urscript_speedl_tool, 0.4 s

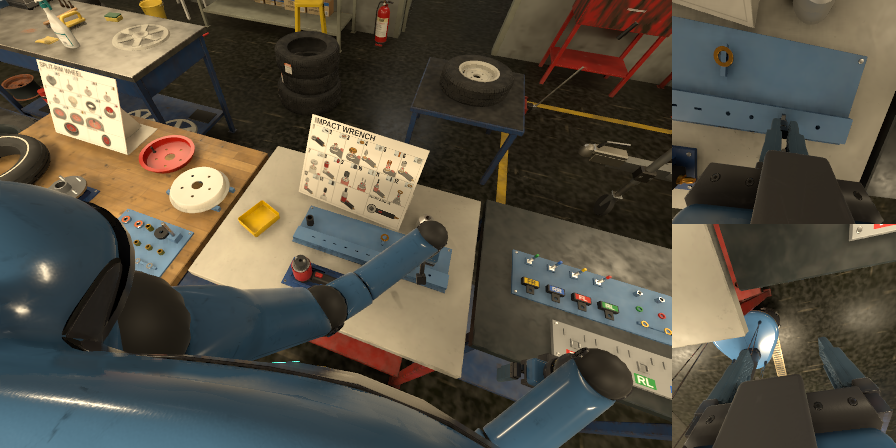R 446 748 53, 0 100 0, 94 0 -34, 94. L 252 800 394, 7 98 19, 93 0 -36, 12. Base. Camera 1724, 1 83 55, 100 -1 0

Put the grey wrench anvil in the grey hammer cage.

speedl(in_tool([0.000, 0.000, 0.000, 0.00, 0.00, 0.00]), a=5) # right
rq_move(0) # right
speedl(in_tool([0.006, -0.028, -0.085, 0.00, 0.00, 0.00]), a=5) # left
rq_move(254) # left
set_base([0.000, 0.000, 0.000])
